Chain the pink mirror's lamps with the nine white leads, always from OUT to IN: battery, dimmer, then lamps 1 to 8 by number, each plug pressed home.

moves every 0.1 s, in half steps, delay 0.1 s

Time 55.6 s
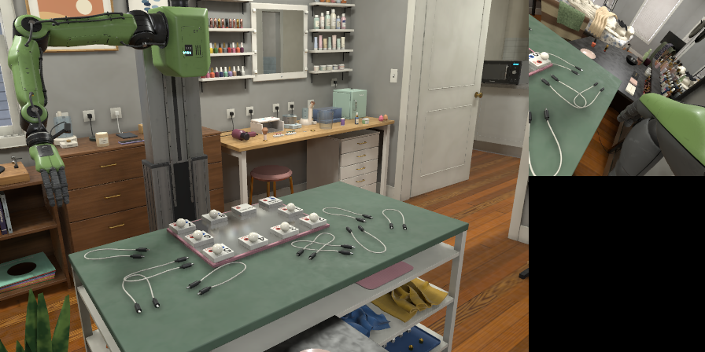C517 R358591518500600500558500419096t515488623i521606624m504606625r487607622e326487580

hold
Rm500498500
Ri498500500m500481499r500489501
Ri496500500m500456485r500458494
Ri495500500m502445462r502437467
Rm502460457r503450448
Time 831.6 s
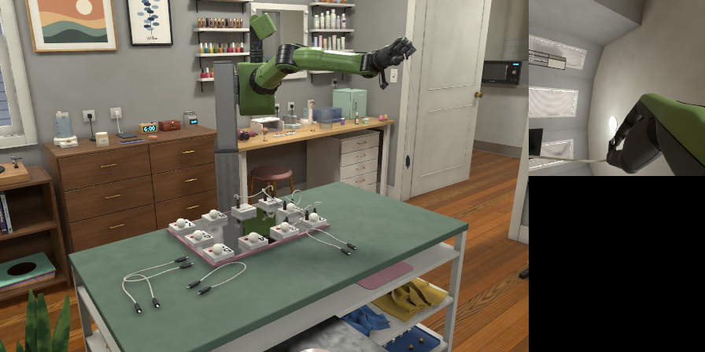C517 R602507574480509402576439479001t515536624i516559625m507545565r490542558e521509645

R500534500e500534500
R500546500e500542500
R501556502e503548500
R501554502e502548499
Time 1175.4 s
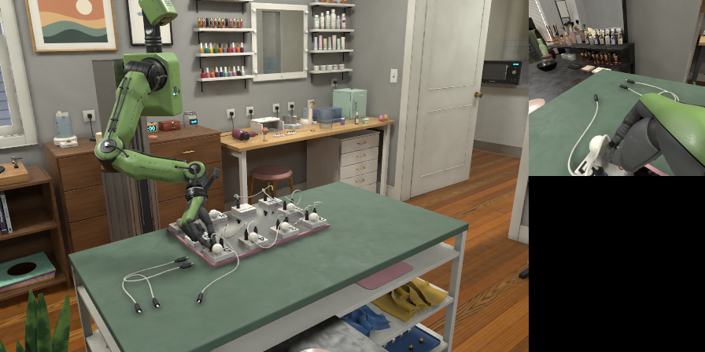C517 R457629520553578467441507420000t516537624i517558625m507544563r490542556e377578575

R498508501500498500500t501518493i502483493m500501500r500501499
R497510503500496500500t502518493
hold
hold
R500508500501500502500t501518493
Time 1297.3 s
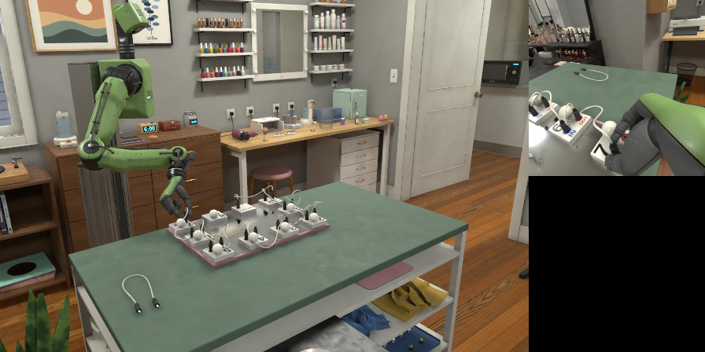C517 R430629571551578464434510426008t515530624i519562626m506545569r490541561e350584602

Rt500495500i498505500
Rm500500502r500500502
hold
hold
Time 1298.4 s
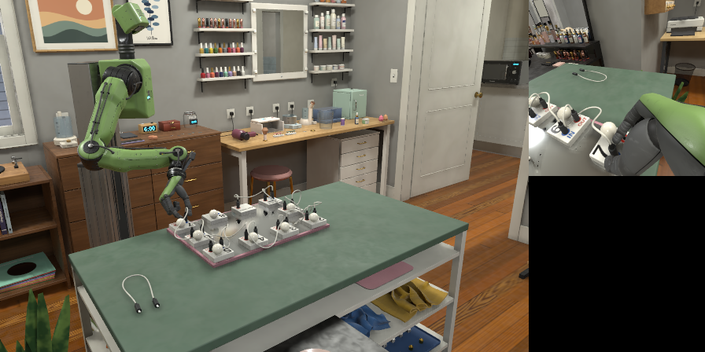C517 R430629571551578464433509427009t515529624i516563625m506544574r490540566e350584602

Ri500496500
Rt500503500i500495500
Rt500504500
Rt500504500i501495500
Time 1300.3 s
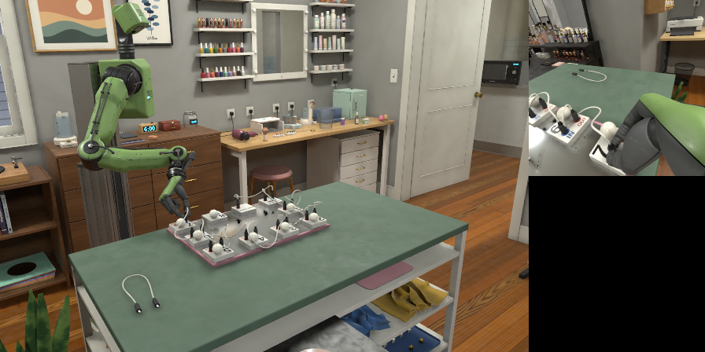C517 R430629571551578464433510426000t515535624i516556625m506544564r490542557e350584602

hold
R500504500
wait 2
R498506501t502518494i503482493m500500499r499501499
R498508501500498500500t502518493
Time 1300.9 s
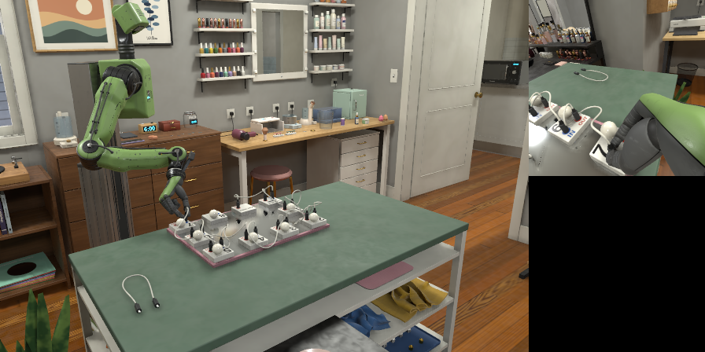C517 R430629572552578464434509425000t515535624i516556625m506545563r490542556e350584602

R497508500
R497508500501498502500i503482492
R500508500501498502500
hold
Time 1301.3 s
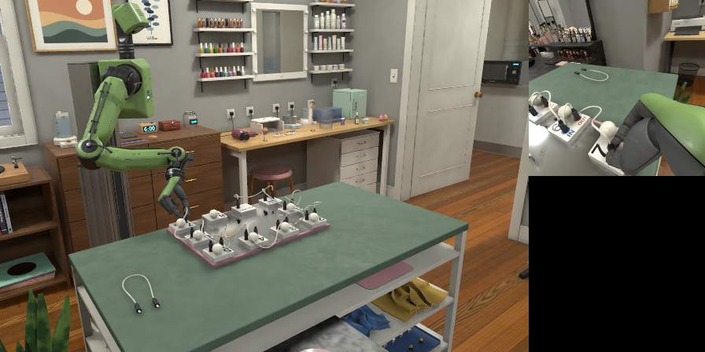C517 R429629572552578465435509424000t516535624i516556625m506545563r489543555e349583602

hold
R499510498t502521492i504481492
R499512498500498500500t502522492i504480491
R499512498501496502500t502522491
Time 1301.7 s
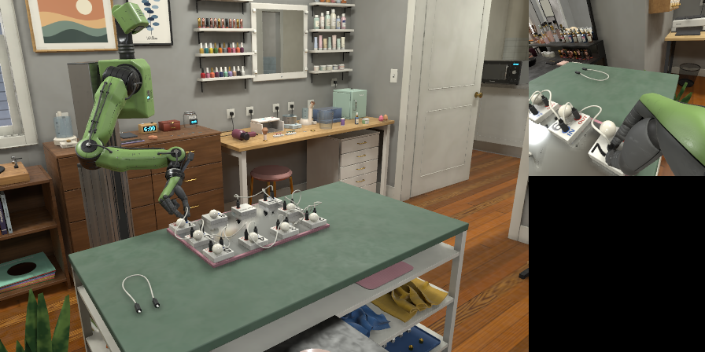C517 R429630572552578465436509424001t516535624i516555625m506545563r489543555e349583602

R500512497501496502500t501522491
R500512497
hold
hold
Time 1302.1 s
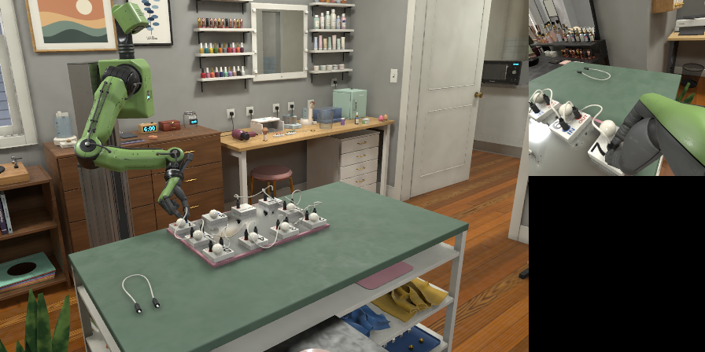C517 R429630572553578466437509423000t517535624i516555625m506545563r489543555e348583601

R500510497501498502500
R499510498500496500500
R499510498500496500500
R500512497501496502500
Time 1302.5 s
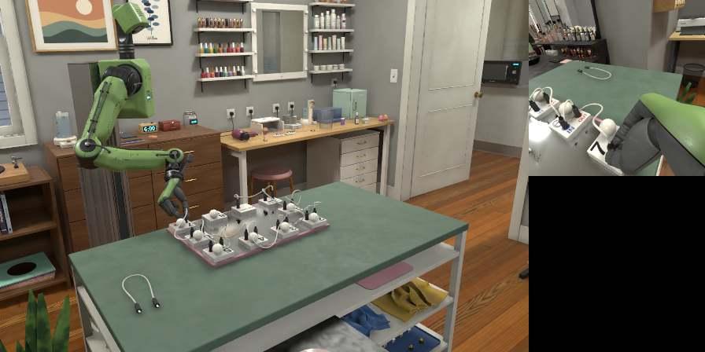C517 R429631572554578467438509422000t517535624i516555625m506545563r489543555e347582601

R500512497501496502500
hold
hold
R503506497
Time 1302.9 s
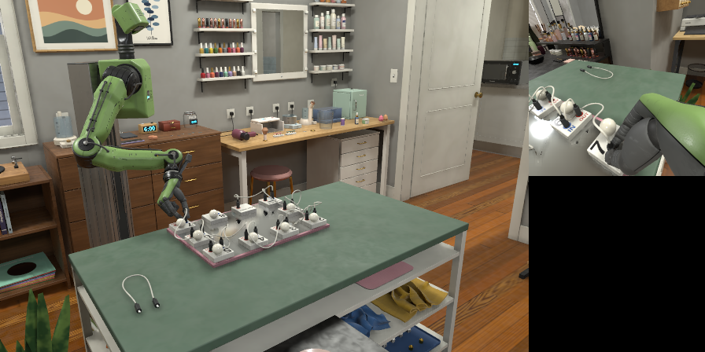C517 R429631572555578468440509420000t517535624i516555625m506545563r489543555e347582601

R503502497t499516494i503484493
Rt500506498i501494498
Rt501499500i500501500
Rt501498500i500502500
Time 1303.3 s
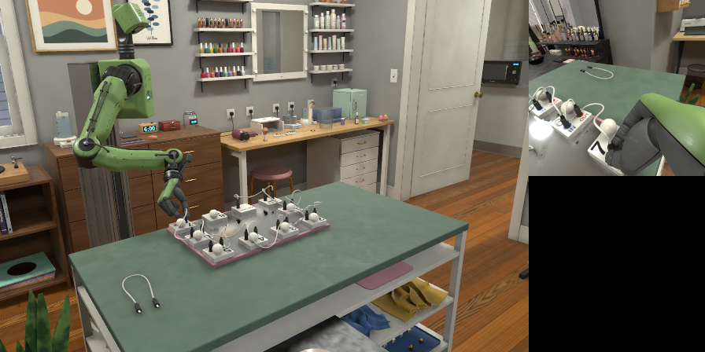C517 R429631572554578468440509420001t517534624i516556625m506545563r489543555e347582601

Rt501497500i500503500
R502500499500500500500t500496500i499503500
Rt499495500i499507500m500499505r500498504
R500498500t498497500m500499504r501497506
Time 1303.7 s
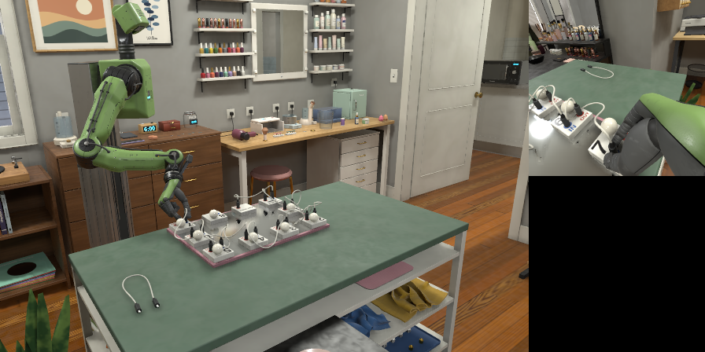C517 R430631571554578468440509420007t517530624i516560625m506545563r489543555e347582601

Rm500499507r501498508
Rm500501504
R498498501m500501504r500500504
R494488505m500500502
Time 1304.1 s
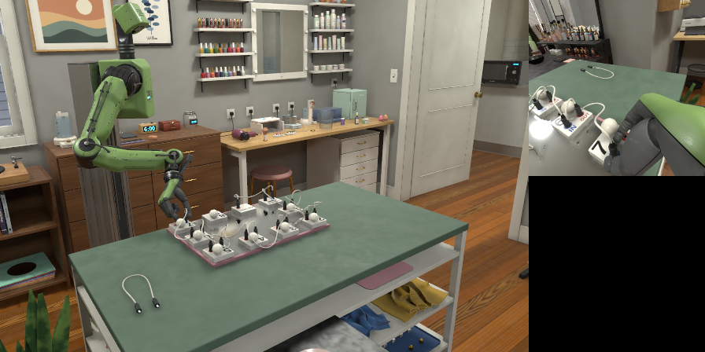C517 R430631571554578468440509420012t516528624i515566625m507544570r490540564e347582601

R485476510496502501500m500500502r500500502
R474464516493502501500m500500502
R468454518490502500500
R476446515489502499500
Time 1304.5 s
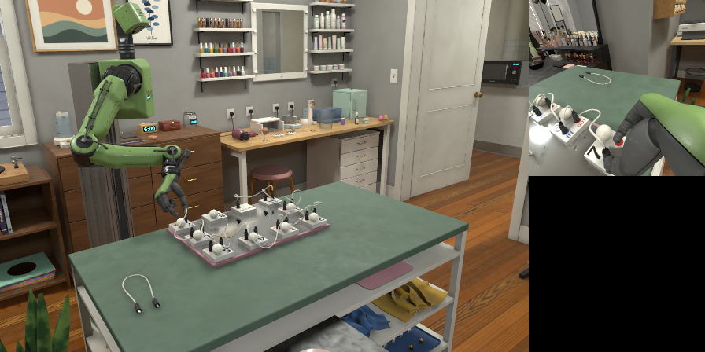C517 R426626574554577465439506421012t515528624i515566625m507544572r490540566e345579599

R486444509488502502500m500499501
R499452496486492511500
R508464485487482521500m500499501
R513468479485476526500
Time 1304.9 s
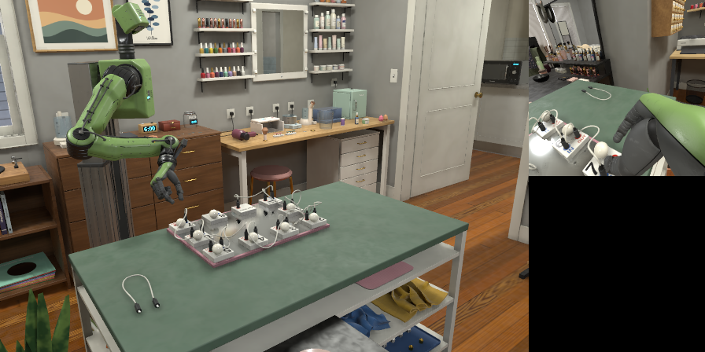C517 R424615574551576459442496419012t515528624i515566625m507544574r490540566e345572594

R515468477485476528500
R515466477485476528500
R518466478483476527500
R519466476483476527500
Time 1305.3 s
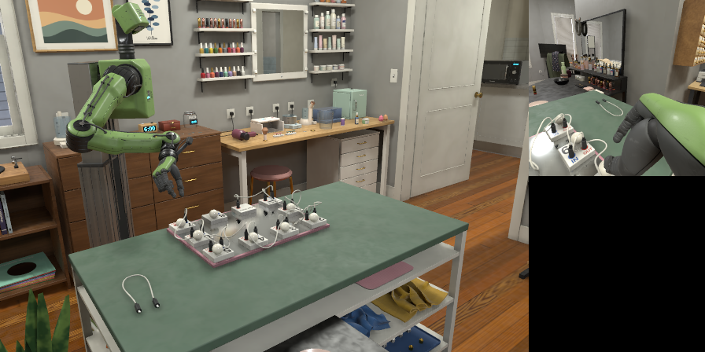C517 R426609570542581459459477412011t515528624i515566625m507543574r490540566e347565590

R518466475482478528500
R520466473482478528500
R521466472482478528500
R523466471483478530500
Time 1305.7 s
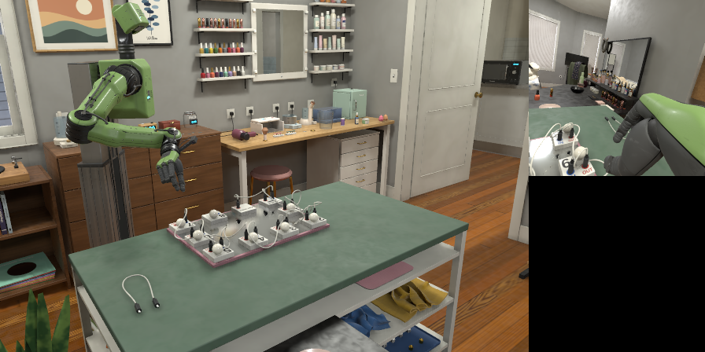C517 R430602564533583455480459411011t515528624i515566625m507543574r490540566e351557586

R524468470483480530500
R523468468483480530500
R523470468482480528500
R523472465482478528500
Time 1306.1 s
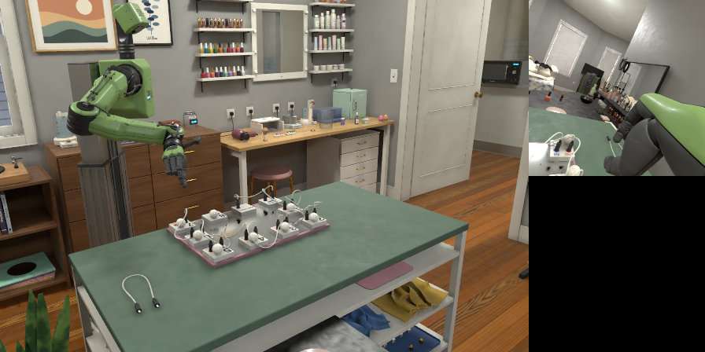C517 R434596557522583449503447415011t515528624i515566625m507543574r490540566e354550583

R523476465483480530500
R522480464484480531500
R522484461484480531500
R522488458486480530500
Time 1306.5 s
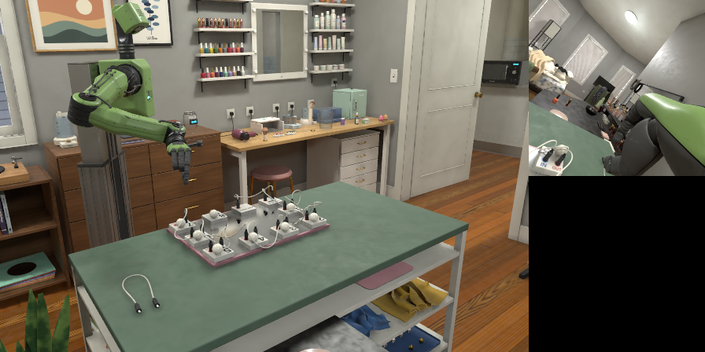C517 R438591550512580441527441424011t515528624i515566625m507543574r490540566e357543582

R523490455486478530500
R523490452486478530500
R522492451486478530500
R523492450487476529500
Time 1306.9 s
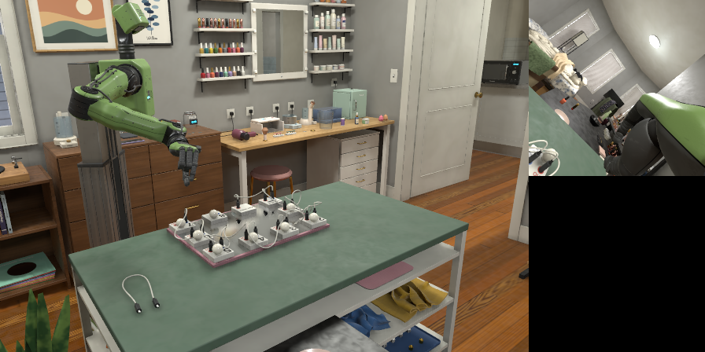C517 R442589540504576435551442436011t515528624i515566625m507543574r490540566e359538581

R523490447487474529500
R522490445489474527500
R521490444490472526500
R519490445489472525500
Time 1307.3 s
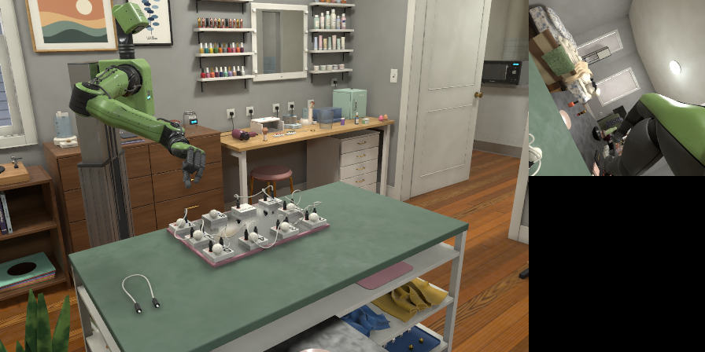C517 R447587528501570429572451452011t515528624i515566625m507543574r490540566e360535580

R518488446488470523500e504494499
R516490448489468522500
R512488449491468520500
R506486451491468520500
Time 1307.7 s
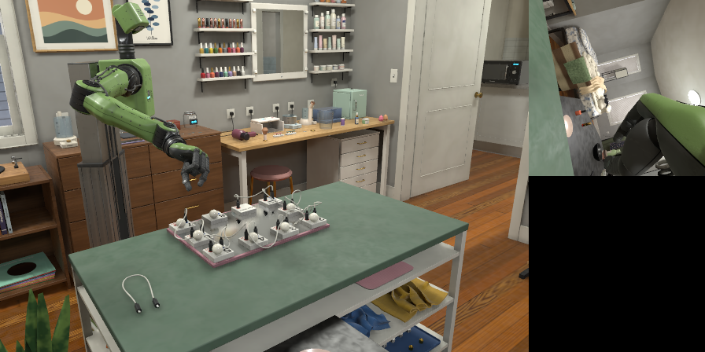C517 R450585517505566425588461473011t515528624i515566625m507543574r490540566e361533580

R503488456493468519500
R498488460491466518500
R492490465492466515500
R487490469493466514500
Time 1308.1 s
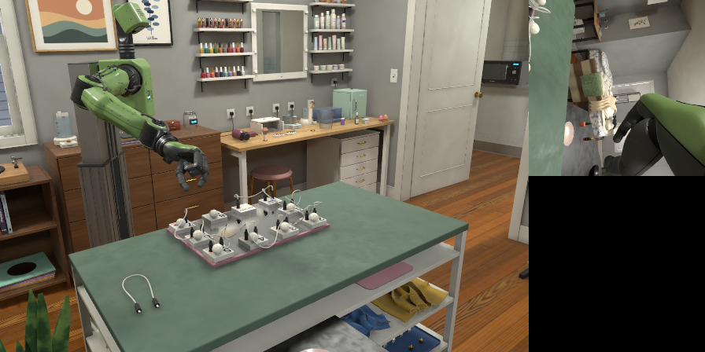C517 R451583508515562423596473497011t515528624i515566625m507543574r490540566e362530580

R483490473493466514500
R478488477492466512500
R473490480490466510500
R466490484491466508500
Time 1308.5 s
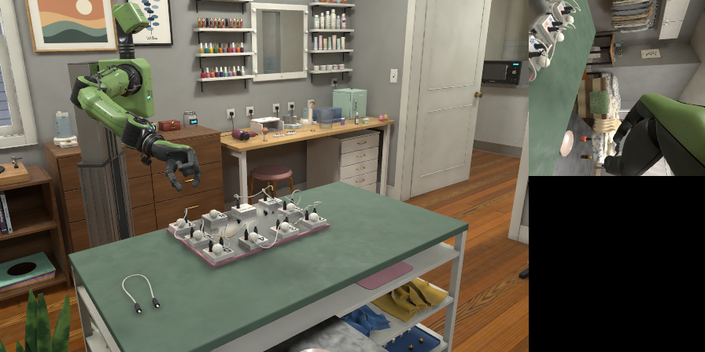C517 R447580502527560425596483521011t515528624i515566625m507543574r490540566e362530580

R461490488491466508500
R457492492489466506500
R451494494487466506500
R443498498485466504500
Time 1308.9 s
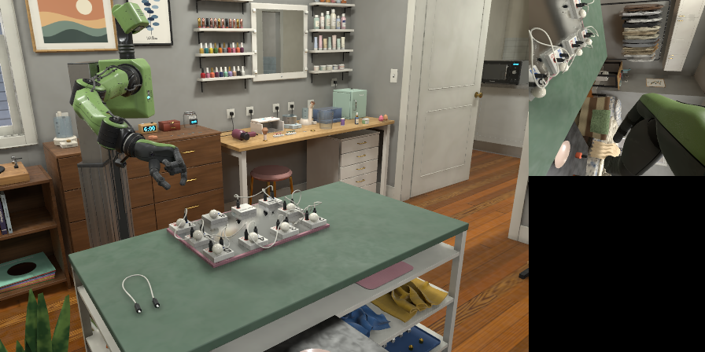C517 R439579500542556429589490545011t515528624i515566625m507543574r490540566e361532580

R440500500483468501500
R446500501482472500500
R457498502483478498500
R476496502489488499500
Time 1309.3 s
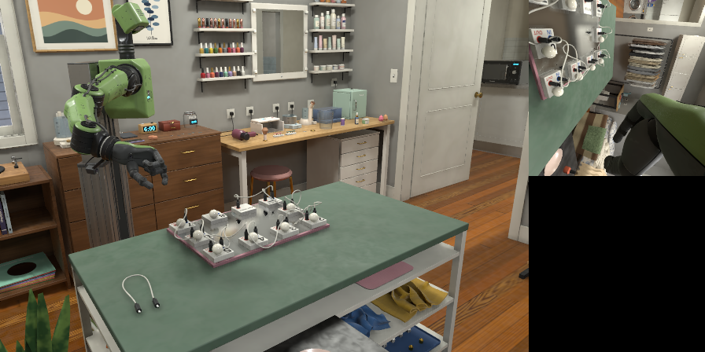C517 R428578500557547433577498564011t515528624i515566625m507543574r490540566e360536581

R491498502
hold
hold
R501504502
R501514502e500514500
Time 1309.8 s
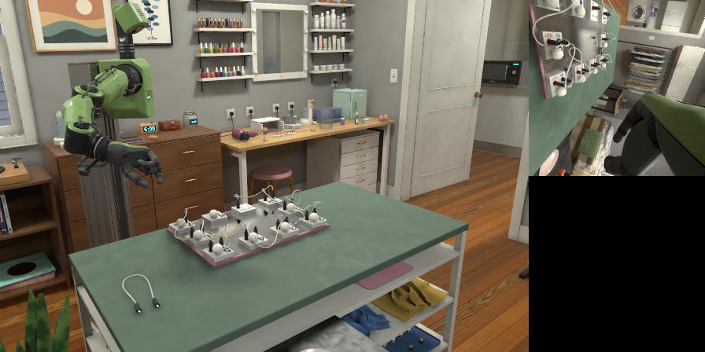C517 R426578500559545433575500566011t515528624i515566625m507543574r490540566e360537581

R498530501e500530500
R500546500e498542501
R500550500e500546500
R500548500e500546500
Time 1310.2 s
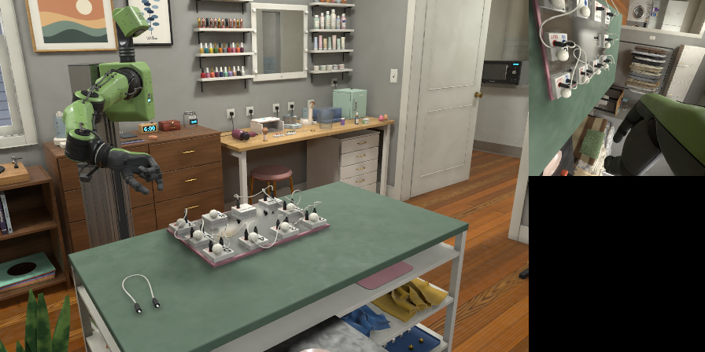C517 R426583500559545433575500566011t515528624i515566625m507543574r490540566e359543581

R500544500e500544500
R500544500e500544500
R500542500e500544500
R500544500e500544500
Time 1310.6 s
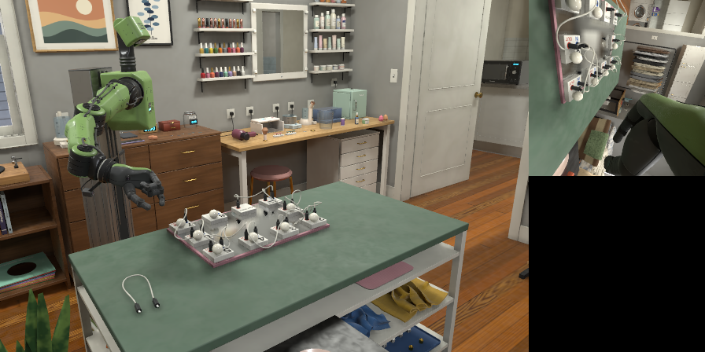C517 R426593500559545433575500566011t515528624i515566625m507543574r490540566e359552581

R500542500e500542500
R500536500e502538499
R500520500e502526499
Re502510499
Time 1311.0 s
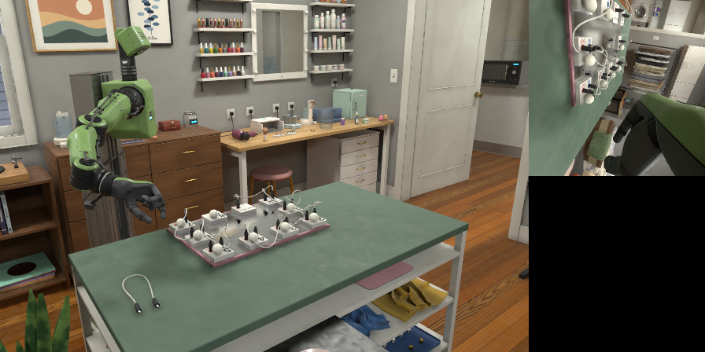C517 R426602500559545433575500566011t515528624i515566625m507543574r490540566e359561581

hold
hold
hold
hold
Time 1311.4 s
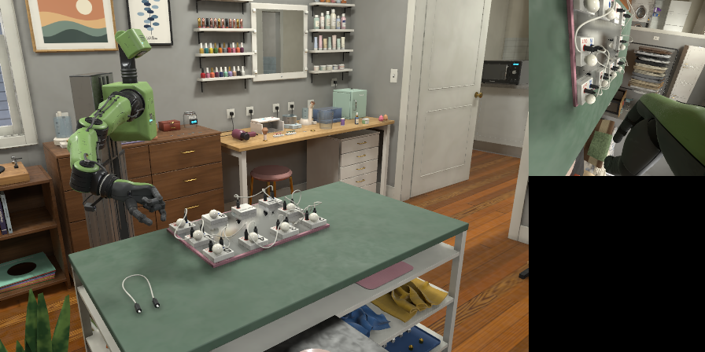C517 R426603500559545433575500566011t515528624i515566625m507543574r490540566e359562581

B500500496
B500500485
B500500469
R496498498 B500500453
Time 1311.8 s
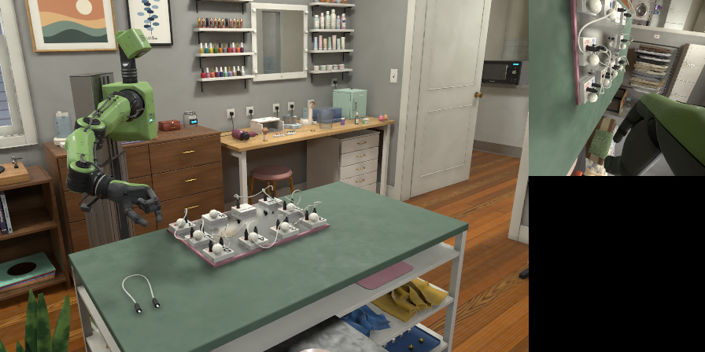C517 R421603498557545432577500564011t515528624i515566625m507543574r490540566e358562580

R493498498 B500500440
B500500431
B500500425
R498500501 B500500423
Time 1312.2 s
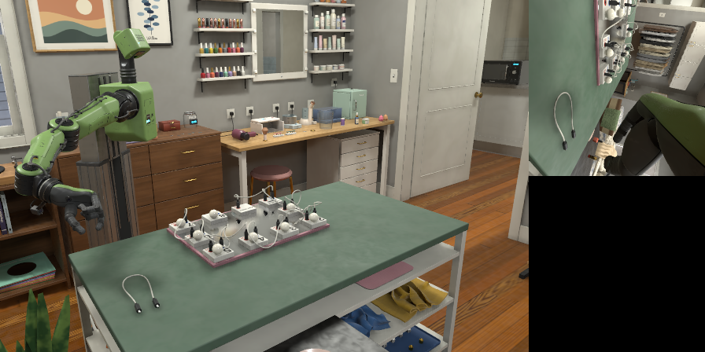C517 R383603487545545423587500550011t515528624i515566625m507543574r490540566e337562580

B500500424
B500500430
B500500439
B500500451
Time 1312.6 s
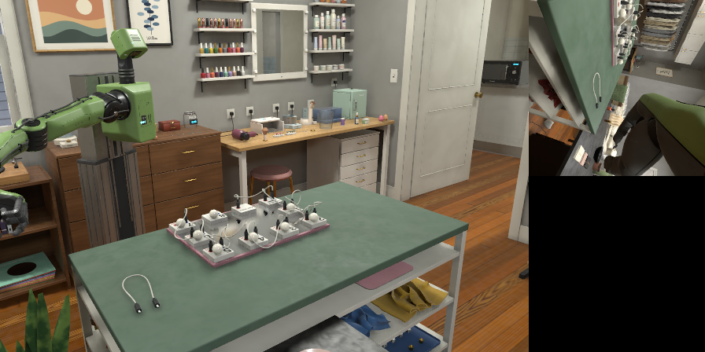C517 R336603484528545415595499531011t515528624i515566625m507543574r490540566e310562584

R506500501 B500500464
B500500480
R506500501 B503500495
R506498501 B511500506
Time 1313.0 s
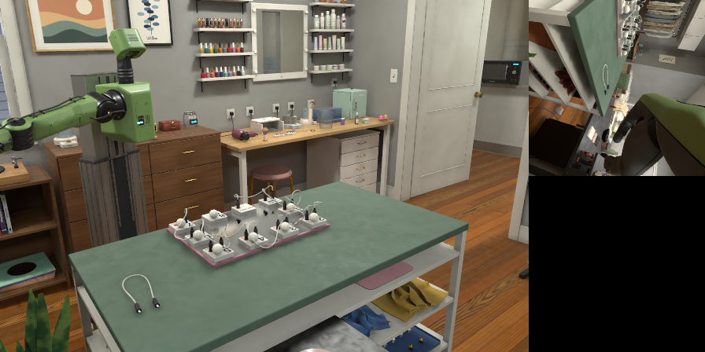C517 R316603485520545413597499522011t515528624i515566625m507543574r490540566e296562588

B523500512
R507500496501500502500 B536501517
B547501522
R509502498 B556501526
